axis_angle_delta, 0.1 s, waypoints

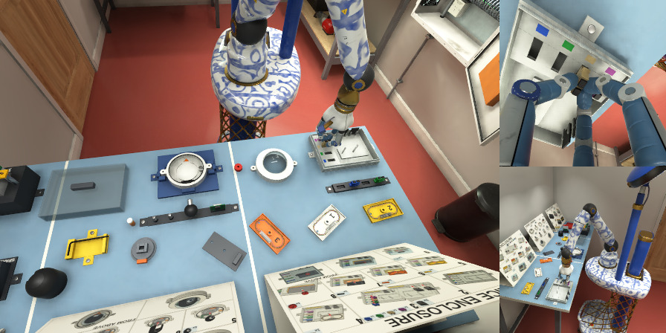R 306 285 901, 1 0 -100, -97 -24 -1, 4, tips 0 -14 146, 5 5 144, -6 5 143. Base. Camera 846 -11 1542, -55 4 -84, -1 100 6

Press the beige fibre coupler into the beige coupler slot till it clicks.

position: 0.0 0.0 -0.7; rotation: -0.26 0.77 -0.58 0.3; gripper: 1.2; thumb: 0.0 2.3 -1.4; index: -2.1 -1.4 -1.8; middle: 2.0 -1.4 -1.7
base: 0.0 0.0 0.0
